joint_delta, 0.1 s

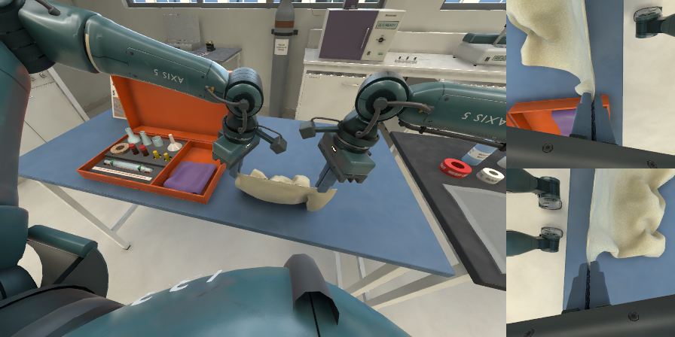R joints 102 34 -94 109 -75 82 145, 401 -73 150, -4 14 -99, 95 33 0, 2. L joints 122 31 -118 114 -74 79 144, 402 141 145, 6 17 -98, -94 35 1, 2. Torso joints 377. Base. Head 14 44. Camera 109 20 459, 70 17 -69, 24 -97 0

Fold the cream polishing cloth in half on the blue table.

R499502500506499499504498 L500500500505499499503498 E500500
